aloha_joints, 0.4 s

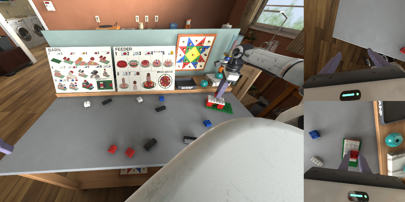R joints 100 98 -102 72 -91 88 -59, 291 -699 86, 0 0 -100, 55 -83 0, 30. L joints 97 46 -90 80 94 -95 28, 537 299 164, 0 0 -100, -12 -99 0, 106. Torso joints 320. Base. Head -37 44. Camera 136 -50 514, 58 -44 -69, -60 -80 0
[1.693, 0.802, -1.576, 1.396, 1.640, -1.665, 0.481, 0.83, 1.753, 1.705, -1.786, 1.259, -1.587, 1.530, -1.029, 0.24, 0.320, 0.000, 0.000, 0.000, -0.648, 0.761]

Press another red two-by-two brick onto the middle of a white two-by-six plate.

[1.693, 0.802, -1.576, 1.396, 1.640, -1.665, 0.481, 0.83, 1.746, 1.704, -1.795, 1.257, -1.581, 1.516, -1.029, 0.00, 0.320, 0.000, 0.000, 0.000, -0.648, 0.761]
